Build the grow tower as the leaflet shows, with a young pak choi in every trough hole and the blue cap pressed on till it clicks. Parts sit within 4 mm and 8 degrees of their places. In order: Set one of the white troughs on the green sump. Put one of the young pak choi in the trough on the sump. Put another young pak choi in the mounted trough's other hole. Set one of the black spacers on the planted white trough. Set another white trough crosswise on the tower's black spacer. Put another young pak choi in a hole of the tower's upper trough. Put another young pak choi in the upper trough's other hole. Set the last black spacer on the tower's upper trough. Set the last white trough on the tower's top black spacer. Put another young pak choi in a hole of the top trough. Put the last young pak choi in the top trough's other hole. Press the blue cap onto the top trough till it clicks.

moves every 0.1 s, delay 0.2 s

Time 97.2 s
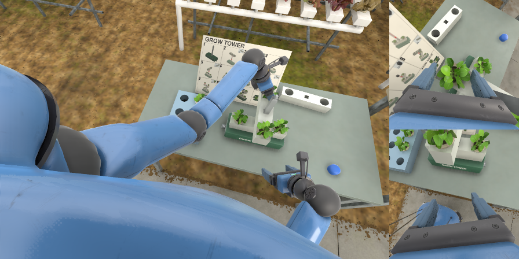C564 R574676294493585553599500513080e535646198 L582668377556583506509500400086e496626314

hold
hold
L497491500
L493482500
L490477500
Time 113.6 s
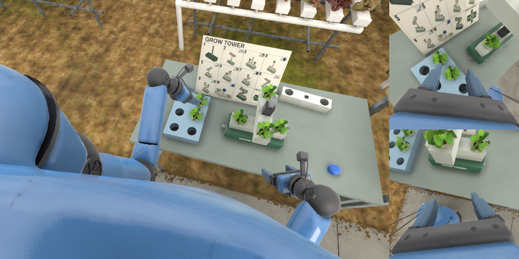C564 R574676294493585553599500513080e535646198 L498673375552581529549500413058e456651283

L456512512501487500500
L467508508500490500500
L479505505500494501500
L490502502
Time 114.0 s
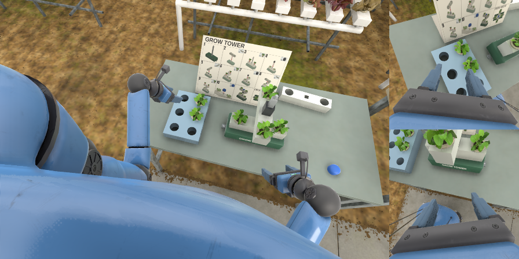C564 R574676294493585553599500513080e535646198 L477679381545580540567500426058e453652280

hold
L500500500500500500500
hold
hold
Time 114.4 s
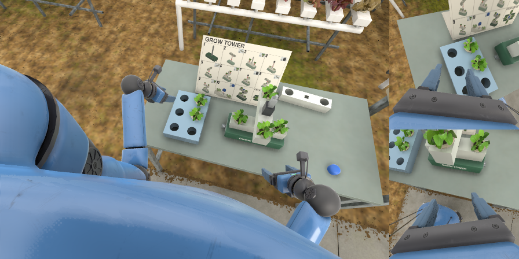C564 R574676294493585553599500513080e535646198 L471680382542580542571500429058e453652280

B500496504
B501489511
B501480519
L503498499 B502472526
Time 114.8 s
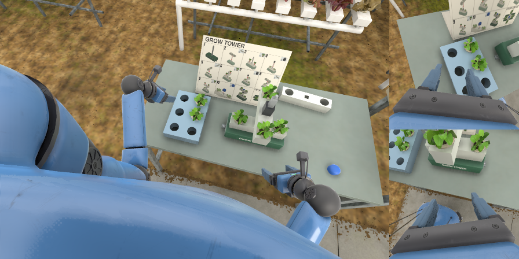C564 R574676294493585553599500513080e535646198 L471681382542580542571500429058e453652280

B503465533
B504459539
B504454545
B505449550
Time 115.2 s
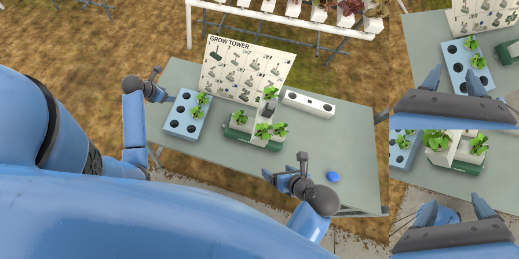C564 R574675294493585553599500513080e536646198 L471680382542580542571500429058e453652280

B506445555
B506441558
B507439560
B507438560
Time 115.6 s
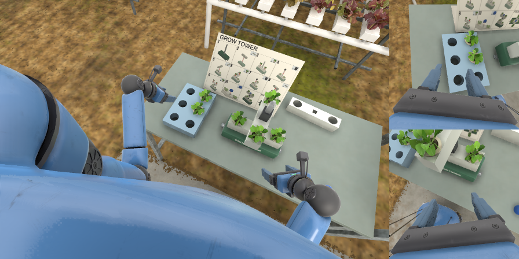C564 R574675294493585553599500513080e536646198 L471680382542580542571500429058e453652280

B507438560
B507439560
B507441558
B506444555
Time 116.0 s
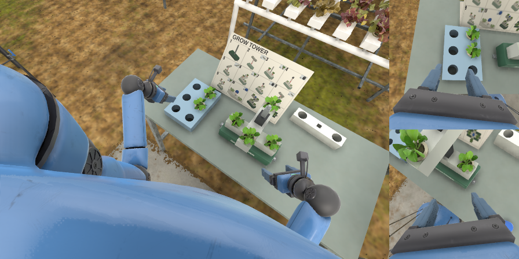C564 R574676294493585553599500513080e535646199 L471680382542580542571500429058e452652280

B505448552
B504452547
B504457542
B503464536
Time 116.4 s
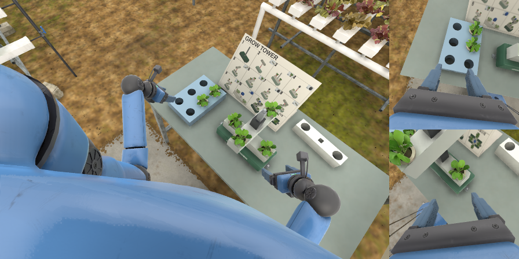C564 R574676294493585553599500513080e534646199 L471680382542580542571500429058e452652280

B502471529
B501478521
B501486514
hold
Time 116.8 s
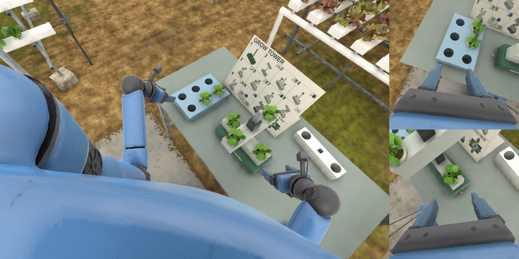C564 R573676294493585553599500513080e534646199 L470680382542581542571500429058e452652280

hold
hold
hold
hold
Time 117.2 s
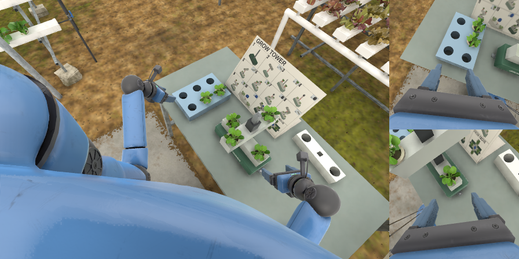C564 R574676294493585553599500513080e534646198 L471680382542580542571500429058e452652280

hold
R509500504500499500500
R517501509500497500500
R528503514500496500500
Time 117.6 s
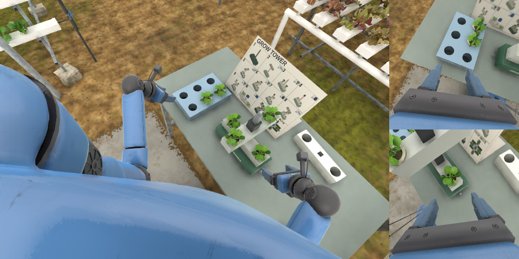C564 R574676294493585553599500513080e535646198 L471680382542580542571500429058e453652280

R537505518500495500500
R544507519500494500500
R547509518500494500500
R548512516500495500500
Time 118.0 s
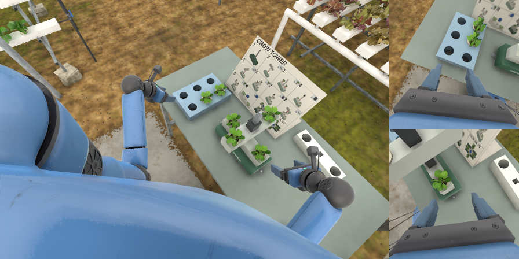C564 R586677299490585552598500519080e541650212 L471680382542580542571500429058e453652280

R548513514500495500500
R547515512500495499500
R547517511500496499500
R547518510500496500500
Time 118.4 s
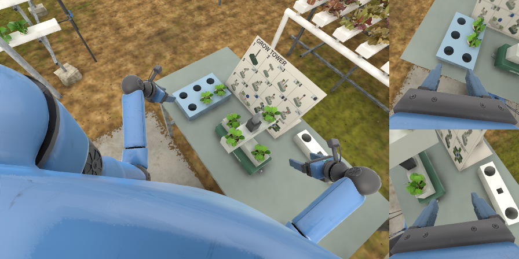C564 R606682307484584551596501528080e555653228 L471680382542580542571500429058e452652280

R547519509500495500500
R546522507500495499500
R545523505501496499500
R541524504501495500500
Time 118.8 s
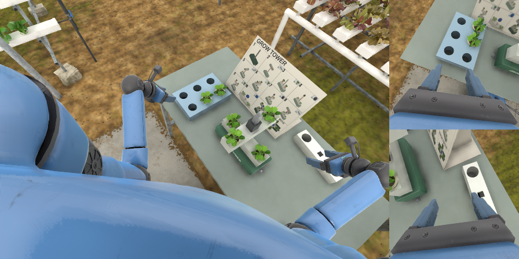C564 R627690311480584550594501535080e572650239 L471680382542580542571500429058e453652280

R536523503501494500500
R525519502501495500500
R514514501501496500500
R505508500
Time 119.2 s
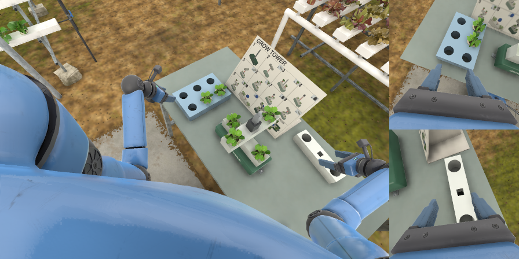C564 R646701313476583550590501543080e590643246 L471680382542580542571500429058e453652280

hold
hold
R500499500
hold
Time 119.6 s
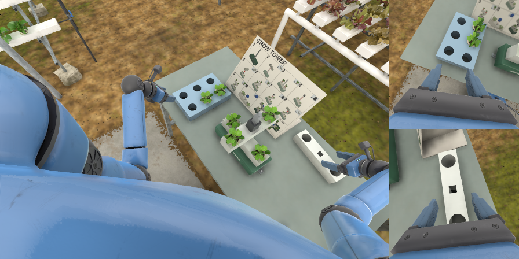C564 R649705313474583550589500546080e595640248 L471680382542580542571500429058e452652280

hold
hold
R498506502
R496514505
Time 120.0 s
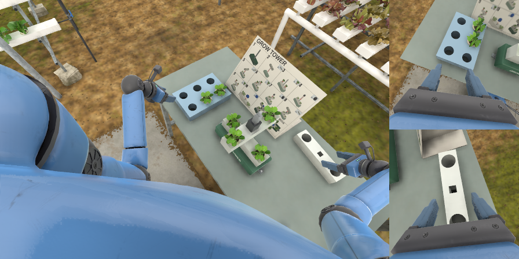C564 R650705313474583550589500546080e595640248 L471680382542580542571500429058e453652280

R495520507
R496522508
R496522507
R497519506
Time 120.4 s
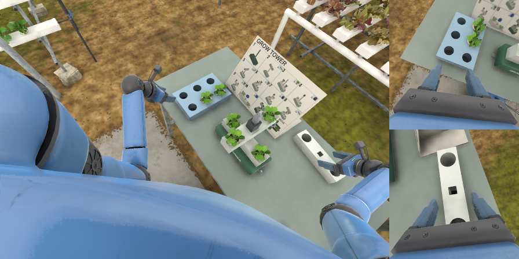C564 R648710315474583550589500546080e596640250 L471680382542580542571500429058e453652280

R497514504
R498510503
hold
R500501500
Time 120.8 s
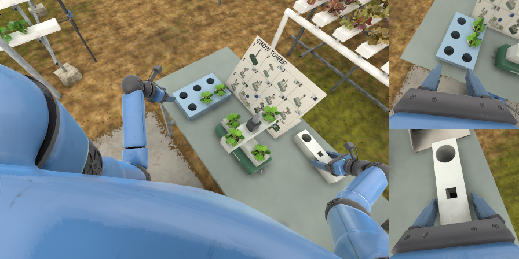C564 R647719318474583550589500546080e599637253 L471680382542580542571500429058e453652280

R500500500
R500500500500500500460
R500500500500500500460
R500499500500500499460
R500499500
hold
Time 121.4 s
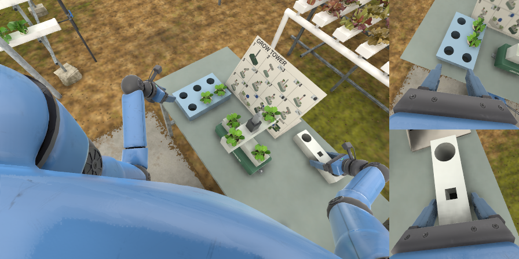C564 R647720318474583550589500546080e600636253 L471680382542580542571500429058e453652280

R500500499500500501460
R500500499500500501490
R500500500500500500490
R500500500501500500490
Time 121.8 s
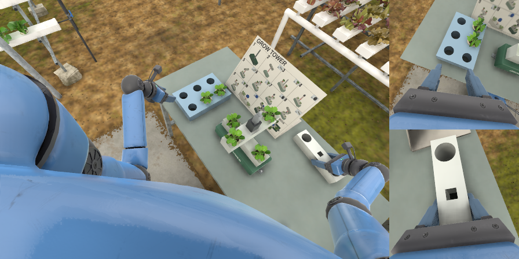C564 R647720318474583550589500546062e599636253 L471680382542580542571500429058e453652280

hold
R499500500
hold
hold
hold
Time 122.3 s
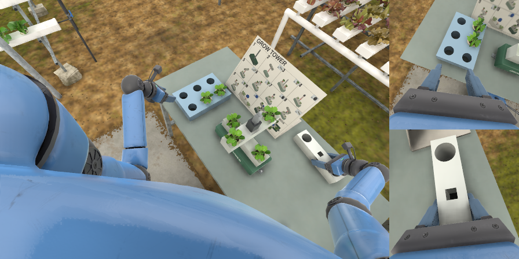C564 R647720318475583550589500546062e599637253 L471680382542580542571500429058e453652280

hold
R500491500
R499480499
R496469497500503500500
R490462493500506500500
R483459490500509500500
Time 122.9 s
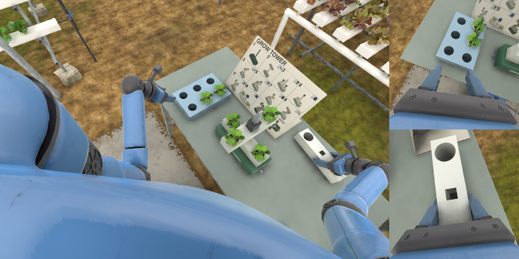C564 R646714318475583550589500545062e596639251 L471680382542581542571500429058e452652280

R477458487500512501500
R473459485501513501500
R470459486501513501500
R469460488500511501500
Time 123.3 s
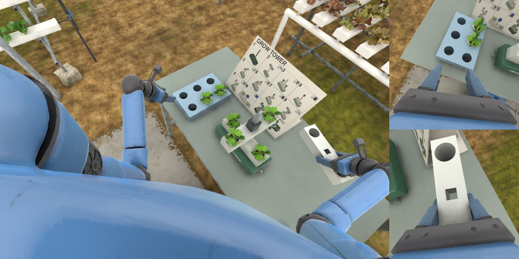C564 R638697313483583553595500531062e581647243 L471680382542580542571500429058e453652280

R470462490500508500500
R476469492500505500500
R483478495500503501500
R490487498
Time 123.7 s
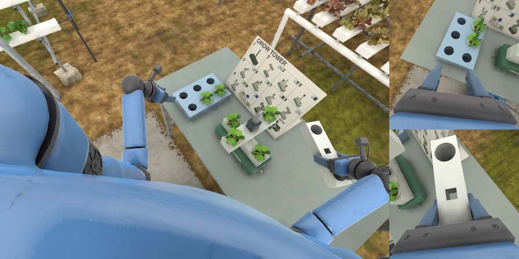C564 R625680308492583555599499516062e566652235 L471680382542580542571500429058e453652280

hold
hold
hold
hold
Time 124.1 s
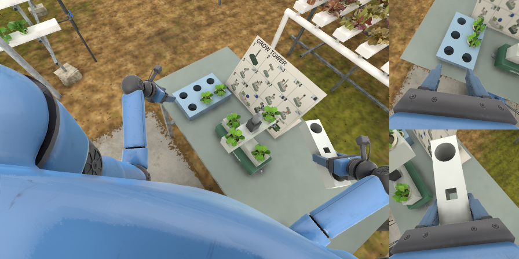C564 R622675307492583555599501514062e563652233 L471680382542580542571500429058e453652280

B499502497
B496507488
R499499500501500500500 B491513476
B486518464
B483524454
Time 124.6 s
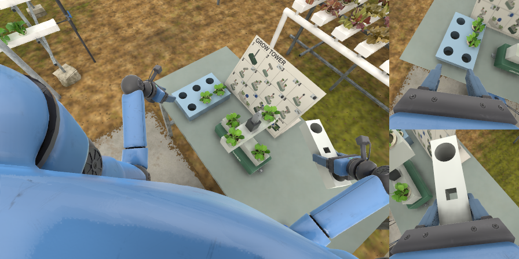C564 R621676307492583555599501514062e563652233 L471680382542581542571500429058e452652280

B480529445
B478533437
B476535431
B475538427
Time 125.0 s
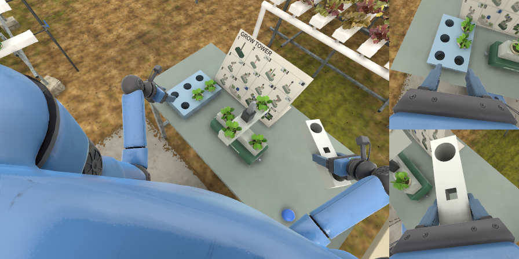C564 R621675307491583556599501514062e563652233 L471680382542580542571500429058e452652280

B475539424
B475539424
B475538425
B475537429
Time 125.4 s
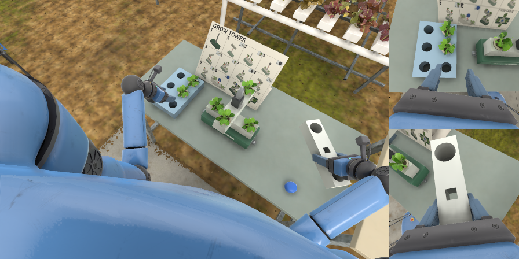C564 R622675307492583556599501514062e563652233 L471680382542581542571500429058e452652280

B477534434
B480530441
B483526449
B486520460
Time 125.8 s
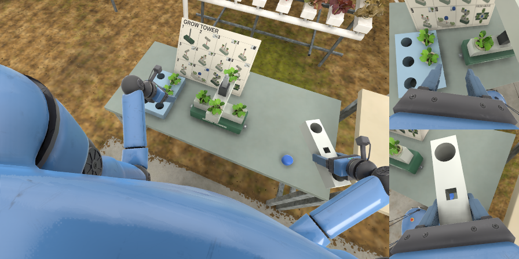C564 R622675307492583556599500514062e563652233 L471680382542580542571500429058e453652280

B489514471
B493509482
hold
hold
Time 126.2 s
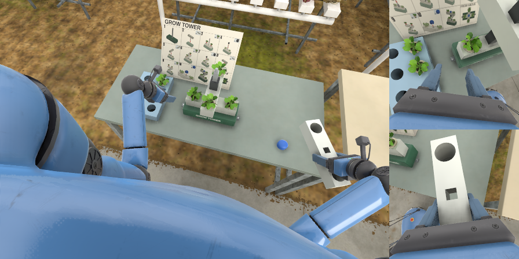C564 R622675307492583556599500514062e564652233 L471680382542580542571500429058e453652280

hold
hold
hold
hold
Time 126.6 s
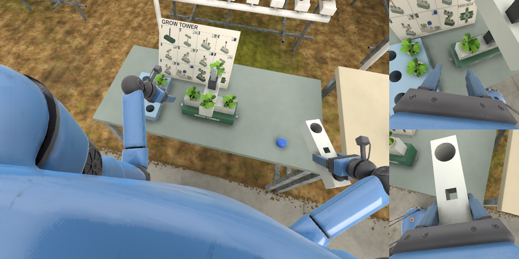C564 R622675307492583556599500514062e563652233 L471680382542581542571500429058e452652280

R492494503502498500500
R483490509503495501500
R472485516505491501500
R463480522507488501500
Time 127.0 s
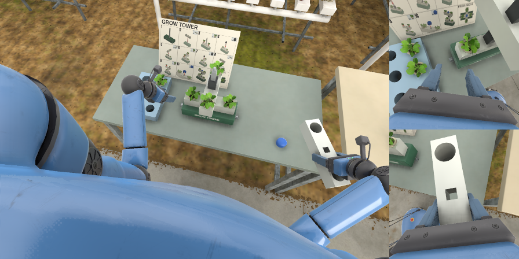C564 R620675308491582556599500515062e563652233 L471680382542580542571500429058e453652280

R457478524507487502500
R455477525506486503500
R454478526505485502500
R454479526504485502500
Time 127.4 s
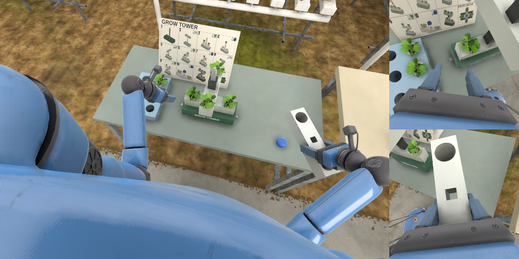C564 R605667316480577561595500531062e561652233 L471680382542580542571500429058e452652280

R454480526504485502500
R455481526503485502500
R454482526502485502500
R454483526501484501500
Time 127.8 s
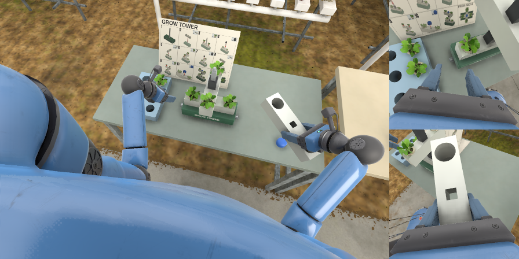C564 R585658328465573559586500552062e562652237 L471680382542580542571500429058e453652280

R454483526500484500500
R454483525500485500500
R455484525500485499500
R455484525499485498500
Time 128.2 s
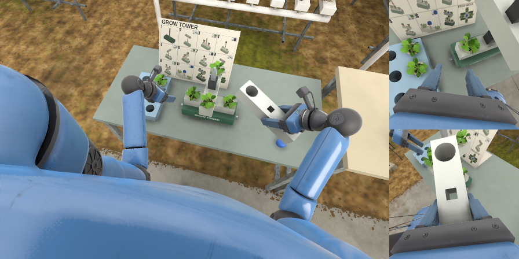C564 R565651340451572549571500571062e564650249 L471680382542580542571500429058e453652280

R455484524498485498500
R455484524498486497500
R455484523498486496500
R456484523498486495500
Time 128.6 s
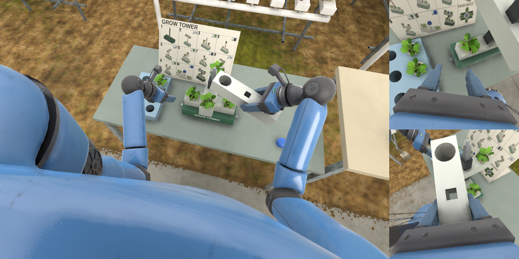C564 R545644351443574536553500585062e563644264 L471680382542580542571500429058e453652280

R458485521498487494500
R461485518498489494500
R471488513499492495500
R482492509500495497500
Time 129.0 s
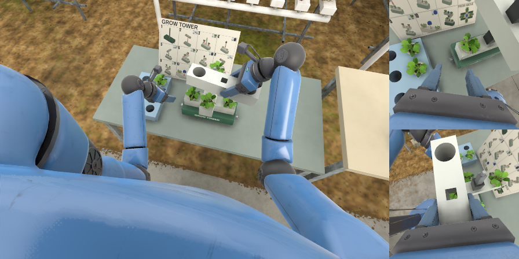C564 R525638361443580520534500594062e556635282 L471680382542581542571500429058e453652280

R492496504500498499500
R498498500500499500500
hold
hold
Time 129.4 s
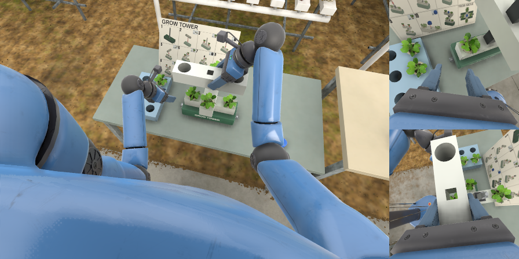C564 R516635365446583514525500597062e551628289 L471680382542580542571500429058e453652280

hold
hold
hold
hold
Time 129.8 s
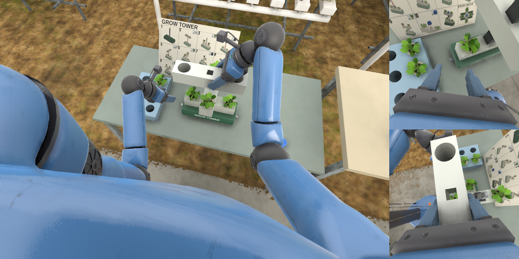C564 R516635365446583514525500597062e551628289 L471680382542580542571500429058e453652280

hold
hold
R502499500
hold
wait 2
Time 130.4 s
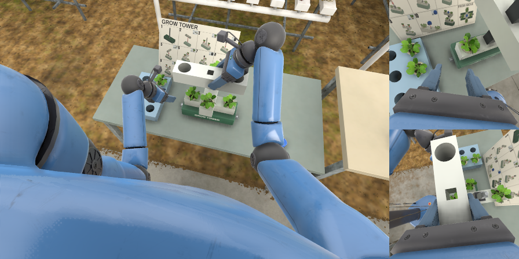C564 R517635365446583514525500597062e551628289 L471680382542580542571500429058e453652280

R505499503
R511499507
R516500512
R519500514
R518499512
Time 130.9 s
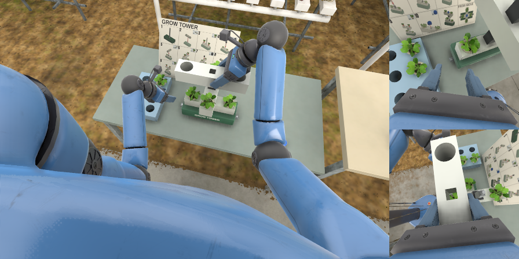C564 R519634367446583514525500597062e553627290 L471680382542580542571500429058e453652280

R512499508
R506499504
hold
hold
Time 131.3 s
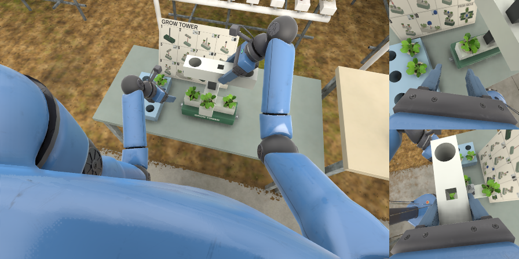C564 R526635372446583514525500597062e556624293 L471680382542580542571500429058e452652280

hold
hold
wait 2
R497500508
R495500518
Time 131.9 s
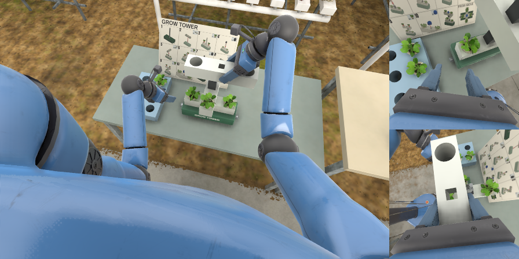C564 R527635372446583514525500597062e556624294 L471680382542580542571500429058e453652280

R493501525
R493502528500501501500
R494504524
R496506516
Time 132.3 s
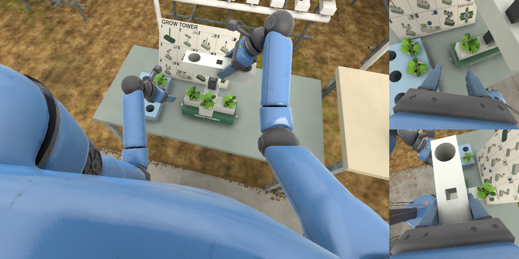C564 R525635379446583514525500597062e555619298 L471680382542580542571500429058e453652280

R499509507
R500510502
R500511500
R500511499
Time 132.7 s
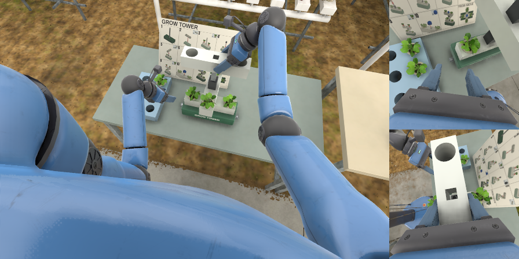C564 R523639387445583514525501597062e555614302 L471680382542580542571500429058e453652280

R500510499
R500509500
R500506500
hold
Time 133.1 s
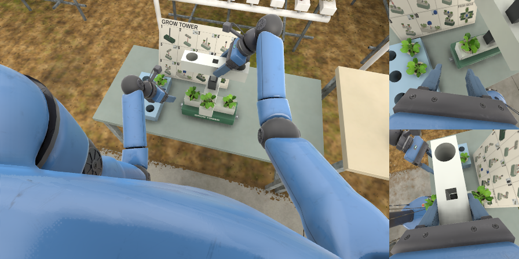C564 R523644387445583514526500597062e555615301 L471680382542580542571500429058e453652280

hold
hold
hold
R500507499
R500515499
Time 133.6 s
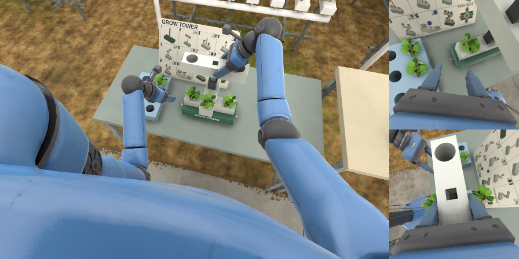C564 R523645387445583514526500597062e555615301 L471680382542580542571500429058e453652280

R499518499
R500515500
R500513500
R500509500
